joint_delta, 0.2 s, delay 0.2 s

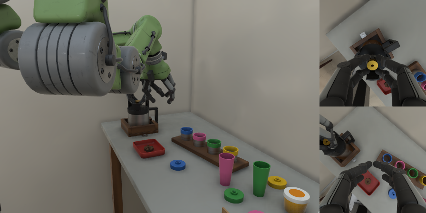R joints -29 -20 86 46 139 106 -111, 543 23 1037, 42 8 -90, 27 -96 4, 1, tips 18 -8 147, 18 9 146, -18 31 147, -18 -31 147. L joints 1 14 72 9 39 -117 157, 601 202 983, 0 0 -100, 48 -88 0, 12, tips 18 14 147, 18 -14 147, -18 -14 147, -18 14 147. Torso joints 795. Base. Camera -177 -555 1258, 74 61 -27, 63 -77 0

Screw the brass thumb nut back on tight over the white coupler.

R500500500500500500500499t500499500i500500500m500500500r500500501 L500492487533509483508493t500496500i500505500m500504500r500496500 B500500500
